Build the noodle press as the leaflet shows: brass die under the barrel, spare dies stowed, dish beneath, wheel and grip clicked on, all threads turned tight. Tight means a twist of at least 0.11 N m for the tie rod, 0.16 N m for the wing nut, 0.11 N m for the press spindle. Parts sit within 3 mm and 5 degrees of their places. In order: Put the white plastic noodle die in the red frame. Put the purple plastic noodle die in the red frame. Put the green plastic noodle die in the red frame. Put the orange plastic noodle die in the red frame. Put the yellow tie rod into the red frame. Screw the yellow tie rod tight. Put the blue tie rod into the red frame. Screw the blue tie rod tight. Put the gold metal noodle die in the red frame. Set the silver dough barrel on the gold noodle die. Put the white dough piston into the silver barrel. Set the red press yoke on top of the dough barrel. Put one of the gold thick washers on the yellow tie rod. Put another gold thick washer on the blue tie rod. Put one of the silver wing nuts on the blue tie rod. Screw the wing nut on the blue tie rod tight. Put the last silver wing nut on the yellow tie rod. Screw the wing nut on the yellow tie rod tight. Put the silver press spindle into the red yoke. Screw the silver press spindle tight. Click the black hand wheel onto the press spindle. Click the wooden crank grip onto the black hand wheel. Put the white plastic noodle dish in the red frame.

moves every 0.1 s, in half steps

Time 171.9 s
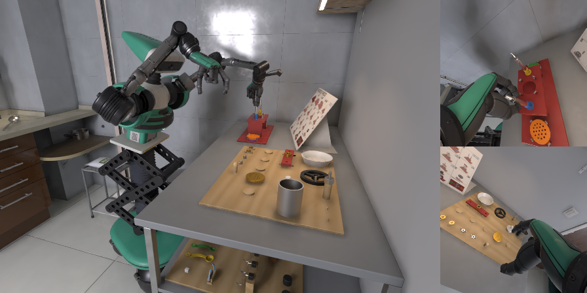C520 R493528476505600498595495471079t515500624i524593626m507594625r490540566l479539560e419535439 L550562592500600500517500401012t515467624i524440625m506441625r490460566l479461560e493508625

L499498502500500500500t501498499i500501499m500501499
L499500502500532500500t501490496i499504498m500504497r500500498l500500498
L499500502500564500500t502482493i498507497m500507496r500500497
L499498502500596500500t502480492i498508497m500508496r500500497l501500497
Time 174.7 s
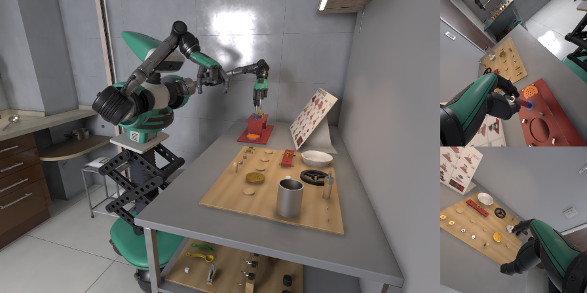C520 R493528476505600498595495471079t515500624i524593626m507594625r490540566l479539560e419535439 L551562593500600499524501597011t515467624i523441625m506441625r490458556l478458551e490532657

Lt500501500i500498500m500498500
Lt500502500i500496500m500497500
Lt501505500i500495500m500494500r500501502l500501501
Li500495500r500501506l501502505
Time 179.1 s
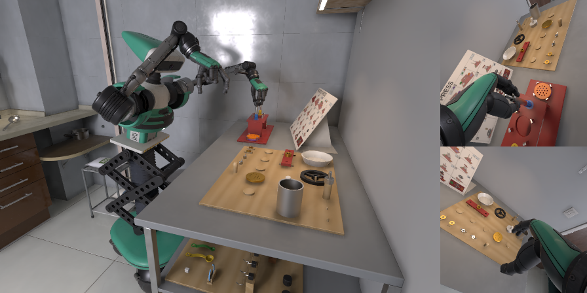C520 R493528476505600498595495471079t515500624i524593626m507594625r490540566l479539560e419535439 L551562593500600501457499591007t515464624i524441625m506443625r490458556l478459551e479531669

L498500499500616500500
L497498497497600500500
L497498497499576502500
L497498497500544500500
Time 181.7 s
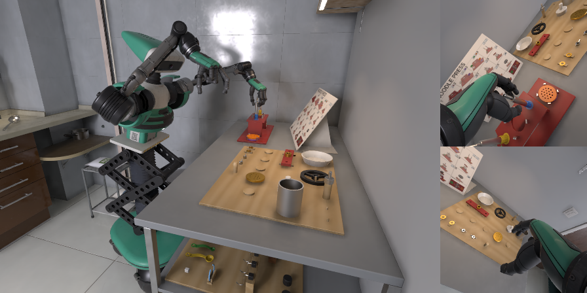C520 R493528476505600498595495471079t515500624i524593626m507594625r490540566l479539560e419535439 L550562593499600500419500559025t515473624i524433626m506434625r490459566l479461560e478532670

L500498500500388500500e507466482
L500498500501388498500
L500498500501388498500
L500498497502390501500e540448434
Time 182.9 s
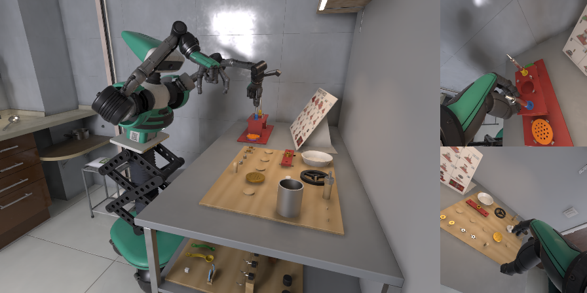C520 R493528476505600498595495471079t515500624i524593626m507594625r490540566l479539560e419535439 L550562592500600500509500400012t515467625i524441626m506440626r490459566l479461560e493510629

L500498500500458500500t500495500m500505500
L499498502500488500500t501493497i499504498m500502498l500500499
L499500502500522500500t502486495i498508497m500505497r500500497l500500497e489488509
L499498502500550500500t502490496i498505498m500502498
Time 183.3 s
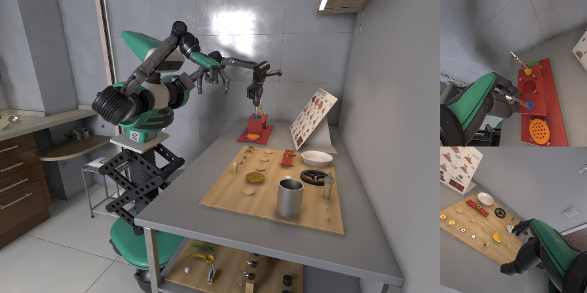C520 R493528476505600498595495471079t515500624i524593626m507594625r490540566l479539560e419535439 L550562592500600500510500401008t515465624i524442626m506443624r490460564l479461558e493508625

L499498502500584500500t502489496i498506498m500502499r500500497l501500497
L500498503500608500500t502486495i498508497m500504498r500500497
L499498502500622500500t502484494i498510496l500500498e472520607
L499498502500626500500t502482493m500505497r500500497l500500498e476550618
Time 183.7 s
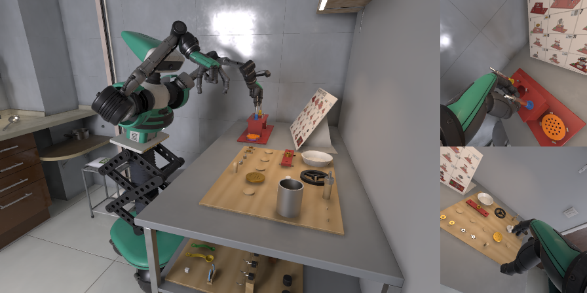C520 R493528476505600499595495471079t515500624i524593626m507594625r490540566l479539560e419535439 L550562592499600500438499422008t516465624i524442625m506443624r491460561l479461555e488507641

L500498500500626500500t502481493i498511496m500506497l500500498e474572622
L500498500498624499500r499499497l500499498
L500498500498624499500l500499498
L500498500498624499500
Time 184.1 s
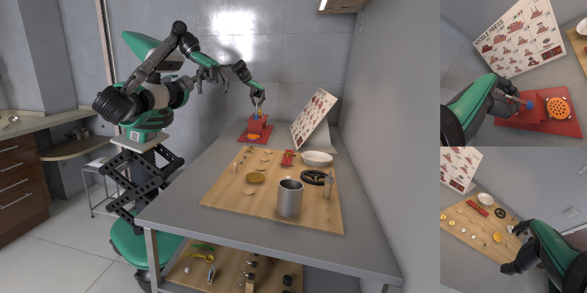C520 R493528476505600498595495471079t515500624i524593626m507594625r490540566l479539560e419535439 L550562593499600500400499499007t515465624i524442625m506443624r490459557l479460552e481522663

L500498500500620500500r500499499l500499499e467554555
L500498500500614500500
L498498499500610500500
L498498499498610499500r500499499l500499499
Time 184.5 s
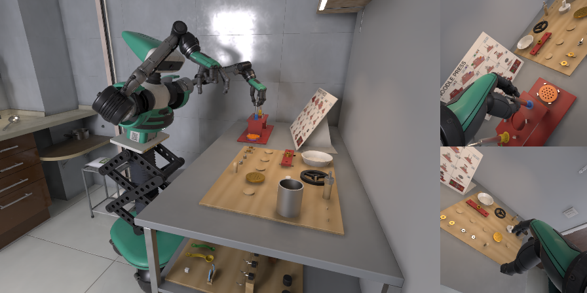C520 R493528476505600498595495471079t515500624i524593626m507594625r490540566l479539560e419535439 L551562593499600501430499572007t515465624i524442625m506443624r490458557l478459551e477531670

L498498499498612499500
L498498499500616500500
L498498499500612500500
L497498497500594500500
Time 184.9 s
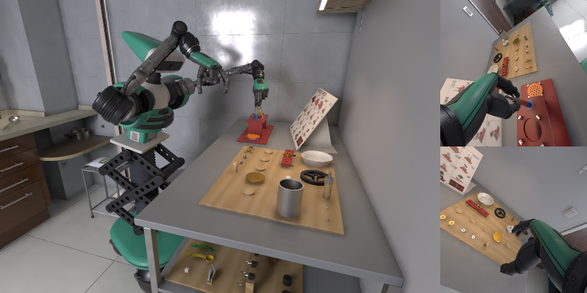C520 R493528476505600498595495471079t515500624i524593626m507594625r490540566l479539560e419535439 L551562593500600500501500600007t515464624i524442625m506443624r490458556l478458551e486532663

L496498499500568500500
L496498499500536500500
hold
hold
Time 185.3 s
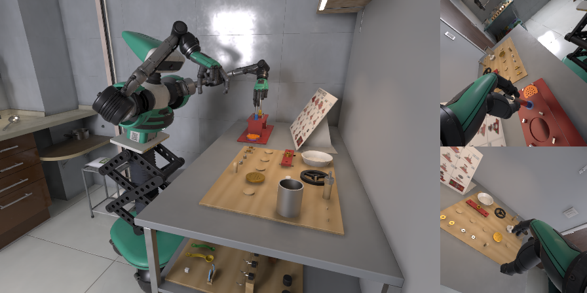C520 R493528476505600498595495471079t515500624i524593626m507594625r490540566l479539560e419535440 L551562593500600499524501597007t515465624i524442625m506443624r490458556l478458551e491532657

hold
Lt501488496i498507498m500504499
Lt500497499i500502499m500501499
Lt500501500i500499500m500499500
Lt500501500i500498500m500498500
Lt500501500i500498500m500498500
Lt501501500i500497500m500497500
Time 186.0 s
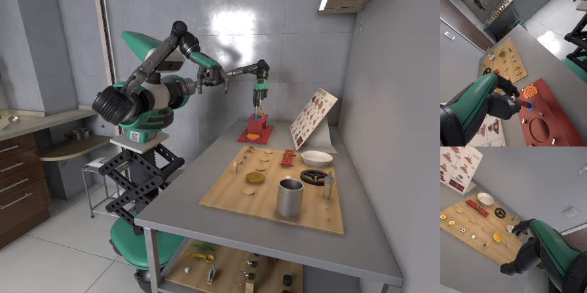C520 R493528476505600498595495471079t515500624i524593626m507594625r490540566l479539560e419535439 L550562593500600500524500597013t514468624i524440625m506441624r490458556l478458551e491532657

Lt501505500i500493500m500493500r500501502l500501501
Lt501506500r500503503l501503503
Lt500504500m500496501r500502506l500501504
Ll500501503
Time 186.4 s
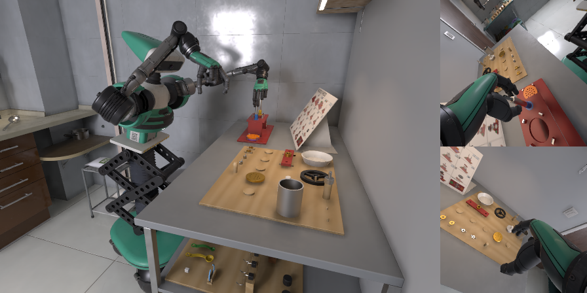C520 R493528476505600498595495471079t515500624i524593626m507594625r490540566l479539560e419535439 L550562593500600500524500597025t515473624i524434625m506434625r490460560l478460554e491532657

L500498500500492500500r500500503l501501505
L500498500500470500500r500500502e482496521
L499500502500444500500r500500502l501500504
L497500503500416500500r500500502l500500502
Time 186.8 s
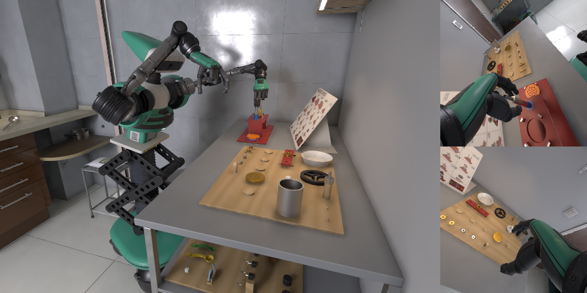C520 R493528476505600499595495471079t515500624i524593626m507594625r490540566l479539560e419535439 L551562593500600500504500600025t515473624i524433625m506434625r490460564l479461559e487532661

L499500502500398500500m500499500r500500502
L500498500498392499500r500500502e453498544
L498498499498390499500
L498498499498390499500
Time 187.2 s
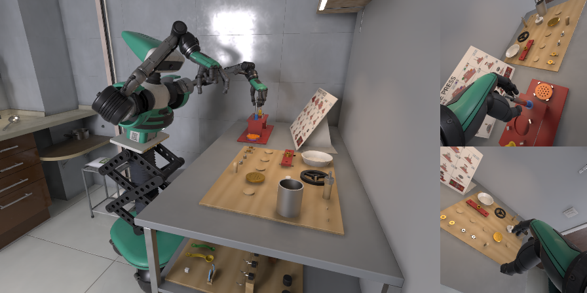C520 R493528476505600498595495471079t515500624i524593626m507594625r490540566l479539560e419535439 L550562593499600500435499576026t515473624i524433625m506433625r490460566l479461560e478532670

L498498499498390499500
L498498499501390498500e511462478
L501498498501388498500
L501498498503388500500
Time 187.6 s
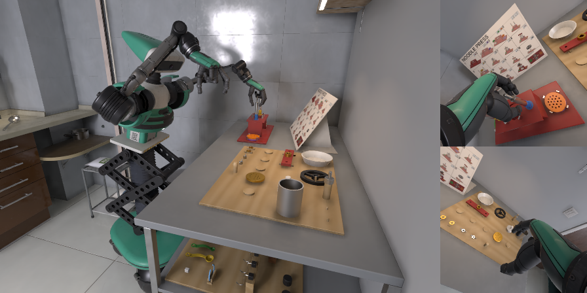C520 R493528476505600498595495471079t515500624i524593626m507594625r490540566l479539560e419535439 L550562593500600499400500508026t515473624i524433625m506433625r490460566l479461560e480526667

L500500500502388501500e542448428
L500500500502390501500
L500498500502390501500e543456408
L498500499502388501500
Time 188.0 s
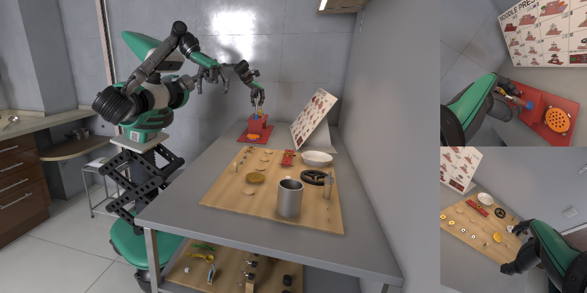C520 R493528476505600498595495471079t515500624i524593626m507594625r490540566l479539560e419535439 L550562593500600498424499435026t515473624i524433625m506433625r490460566l479461560e488517651

L498500499503388503500t500496500i500504500m500504500e534466398
L498502499503390503500t500495500i500505500m500505500e524466397
L500496500502396501500t500495500i500506500m500505500e516472406
L498496499502412501500t500496500i500506500m500505500e510480420
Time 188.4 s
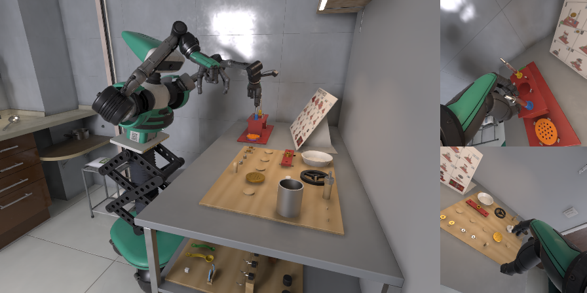C520 R493528476505600498595495471079t515500624i524593626m507594625r490540566l479539560e419535439 L550562593500600500491500400016t515469624i524438626m506437625r490460566l479461560e493511632

L497498500502436501500t500496500i500506500m500505500e502482439
L499498502500466500500t500496500m500505500
L500498500500498500500t500496499i499503499m500502499
L500500500500530500500t501487495i498506497m499504497r500500498l500499498e490488515
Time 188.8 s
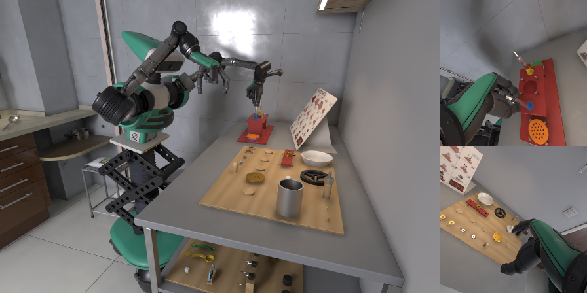C520 R493528476505600498595495471079t515500624i524593626m507594625r490540566l479539560e419535439 L550562592500600500519500402010t515467625i524442626m506442626r490460566l479461560e493509624

L499500502500560500500t502484494i498508497m499506497r500500497l501500497
L499498502500592500500t502487495m500505497r500500497l501500497
L499498502500614500500m500504498r500500497l501499497
L499500502500624500500t501485495i498509497m500505498r500500497l501500498e473530613
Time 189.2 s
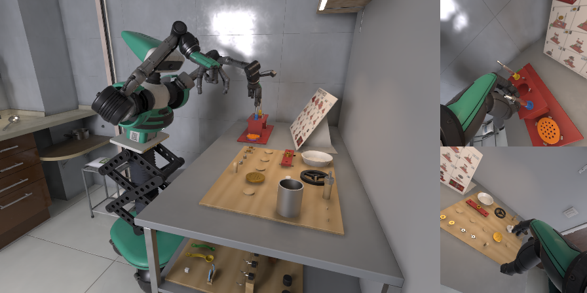C520 R493528476505600499595495471079t515500624i524593626m507594625r490540566l479539560e419535439 L550562592500600500461500408008t516465624i524442626m506443624r490460562l479460556e489506637

L500500500500626500500t501483494i498510496m500506497r500500497l500500498e477560621
L500498500500626500500t501481493i498511495r500500497l500500498
L499498502500626500500i498511496l500500498
L499498502498624499500i498510496r500499498l500499498
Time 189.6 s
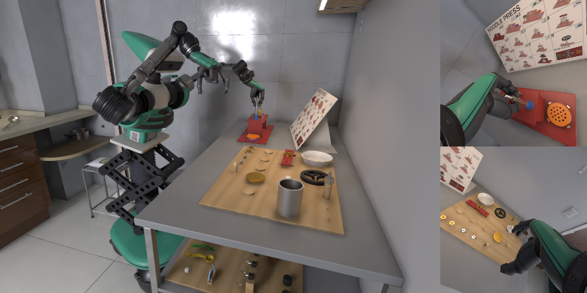C520 R493528476505600499595495471079t515500624i524593626m507594625r490540566l479539560e419535440 L550562593499600500404499473007t515465624i524443625m506443624r490460559l479460553e482518660

L500498500498622499500r500499498l500499498
L500498500500618500500
L498498499500614500500
L498500499499610502500t502482493r499499499l500499499e498520509
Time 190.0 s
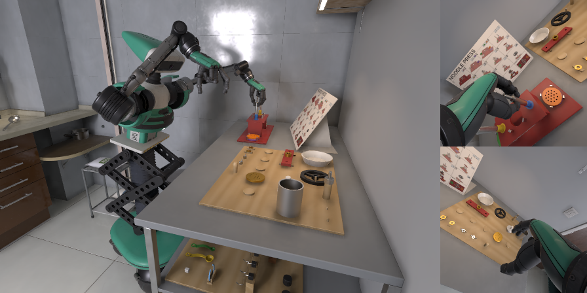C520 R493528476505600498595495471079t515500624i524593626m507594625r490540566l479539560e419535439 L550562593500600501416499554007t515465624i524442625m506443624r491459557l479459552e477530670

L498498499499608502500
L498500499500612500500e535514474
L498500499500616500500i497511496r500498499
L498500499499608502500
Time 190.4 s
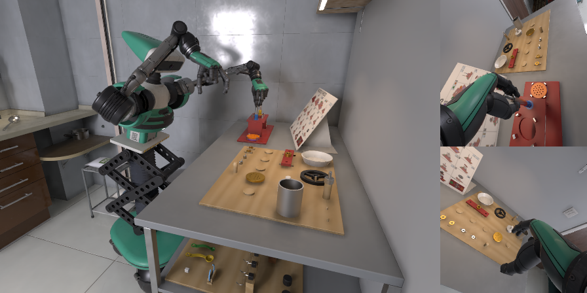C520 R493528476505600498595495471079t515500624i524593626m507594625r490540566l479539560e419535439 L551562593500600501479499598007t515465623i524442625m506443624r490458556l478458551e484532665

L497498497497588500500
L496498499498558499500
L496498499501526498500
L496498499503508500500
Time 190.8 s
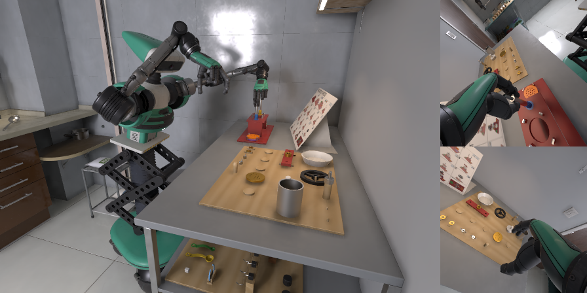C520 R494528476505600498595495471079t515500624i524593626m507594625r490540566l479539560e419535439 L551562593500600499524501597007t515465624i523443625m506443624r490457556l478458551e490533657

hold
hold
Lt501490497i499505498m500503499
Lt500499500i500500501m500500501
Lt500501500i500499500m500499500
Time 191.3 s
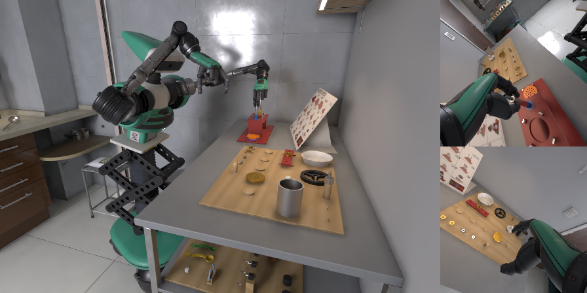C520 R493528476505600498595495471079t515500624i524593626m507594625r490540566l479539560e419535439 L551562593500600499525501597010t514467624i524442626m506443625r490457556l478458551e491533657

Lt500501500i500498500m500498500
Lt501501499i500498499m500498499
Lt501501500i500497500m500497500
Lt501505500i500493500m500494500r500501504l500501503
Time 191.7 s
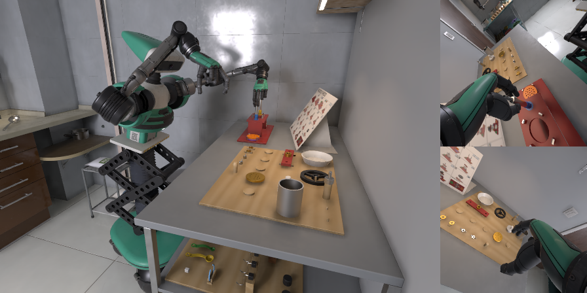C520 R493528476505600498595495471079t515500624i524593626m507594625r490540566l479539560e419535439 L550562592500600500524500597015t515469624i523439625m506439624r490457556l478458551e491532657

Lt501506500m500494500
Lt500503500m500496500r500502507l501502506
Lm500498501l500501503
L500500500500486500500m500499501r500499503l500500503e489494509
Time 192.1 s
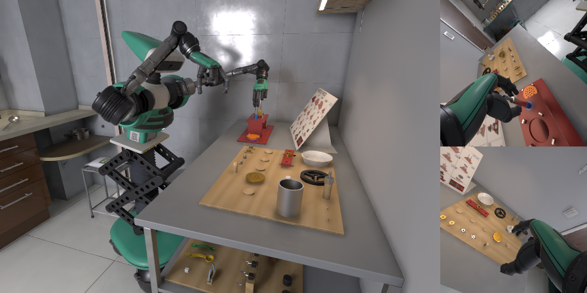C520 R493528476505600498595495471079t515500624i524593626m507594625r490540566l479539560e419535439 L550562592500600500524500597025t515473624i523434625m506434625r490459563l478460556e491532657

L500500500500462500500r500500502l500500502
L500498503500434500500r500500502
L499498502500410500500l500500501
L499498502498396499500r500501501l501500501e448500553
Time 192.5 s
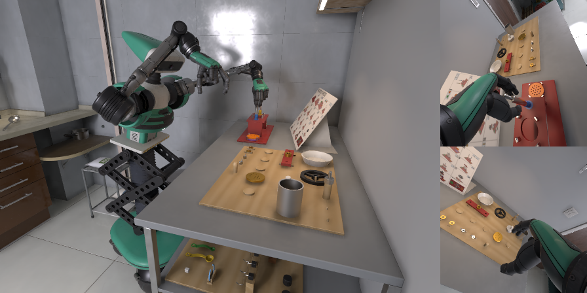C520 R493528476505600498595495471079t515500624i524593626m507594625r490540566l479539560e419535439 L550563593499600501473499596025t515473624i523434625m506433625r490459565l478460558e484533665

L498498499498390499500r500501501
L498496499498390499500
L498500499498390499500
L500498500501390498500e501474490
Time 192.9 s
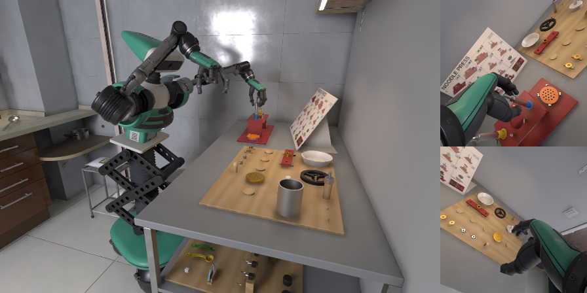C520 R493528476505600498595495471079t515500624i524593626m507594625r490540566l479539560e419535439 L550562593499600499413500549025t515473624i523434625m506433625r490460566l479460559e477532671

L501498498501390498500
L501498498501388498500
L498498499500388500500l500501501e537446437
L498498499502388501500
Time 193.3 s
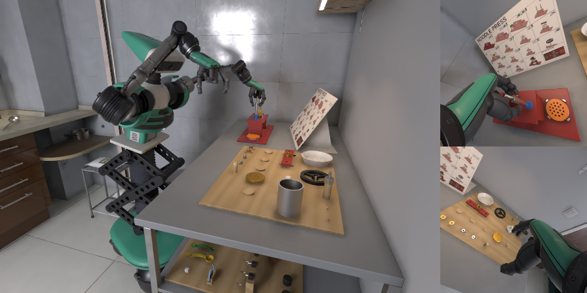C520 R493528476505600498595495471079t515500624i524593626m507594625r490540566l479539560e419535439 L550562593500600498404499473025t515473624i523434625m506433625r490460566l479461560e482523663

L500498500503390500500
L500500500503390500500e546462405
L500500500503388503500e537460400
L498498499503388503500t500496500i500505500m500505500e528462398
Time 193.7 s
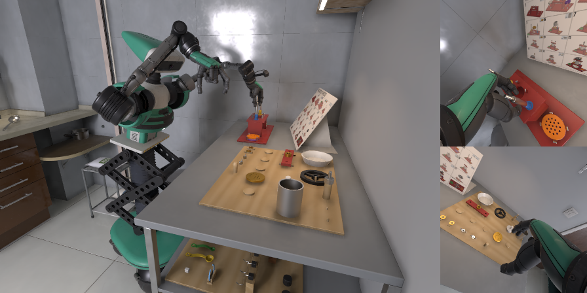C520 R493528476505600498595495471079t515500624i524593626m507594625r490540566l479539560e419535439 L550562593500600499451499413024t515473624i523434625m506434625r490460566l479461560e490515645

L498498499502390501500e522468399
L498498499502400501500t500496500i500505500m500505500e515478411
L498498499502418501500t500497500i500505500m500505500e506480424
L500500500500446500500t500497500i500505500m500505500e501486449
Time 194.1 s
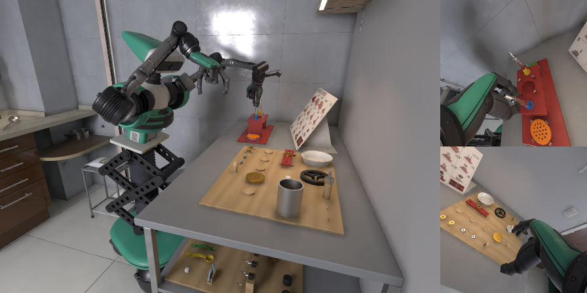C520 R493528476505600498595495471079t515500624i524593626m507594625r490540566l479539560e419535439 L550563592500600500515500401013t515468624i524440626m506441626r490460566l479461560e493510627

L500496500500476500500t500497501i500504500
L499498502499508502500t500496501i500500499
L499498502500538500500t501494498i499504498m500504498r500500499l500499499
L500500500500570500500t502486494i498509497m500507496r500500497l500500498
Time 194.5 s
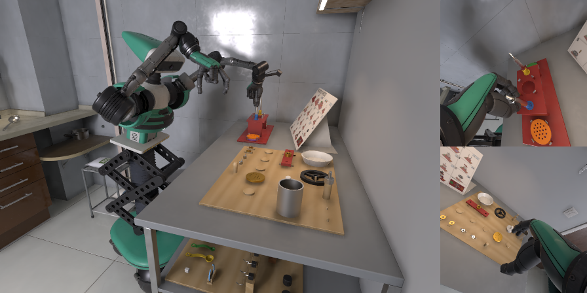C520 R493528476505600499595495471079t515500624i524593626m507594625r490540566l479539560e419535439 L550562592500600500503500400009t515466625i524442625m506444625r490460565l479461559e492508626

L500500500500600500500t502483493i498510497m500508496l501500497
L499498502500618500500t501482493i498510496r500500497l501499497
L500498500500624500500t501482493i498510496m499508496r500500497l501499497e472532615
L498498499500626500500t501481493r500500497e477566621
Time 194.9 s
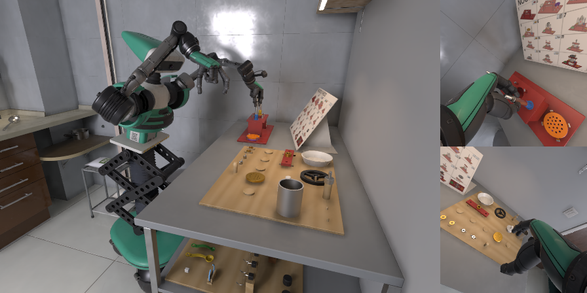C520 R493528476505600499595495471079t515500624i524593626m507594625r490540566l479539560e419535439 L550563593499600500428499431007t516465624i523442625m506444625r490460561l479460555e487509644

L500498500498626499500i498511496r500500497l500500498
L500498500498624499500
L498498499500624500500r500499497l500500498
L498498499500622500500
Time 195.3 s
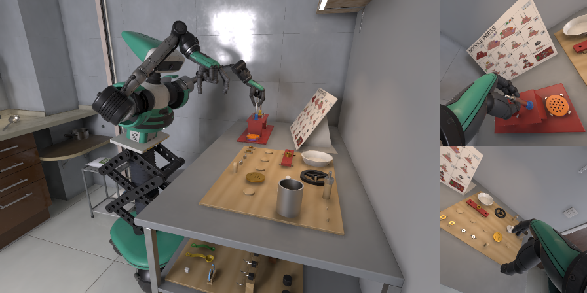C520 R493528476505600498595495471079t515500624i524593626m507594625r490540566l479539560e419535439 L550563593499600500401499512007t515465624i523442625m505444625r491460558l479460553e480524665

L498498499500616500500e474542541
L498498499500612500500t501482493r499499499l500499499
L498500499500610500500
L498498499500610500500
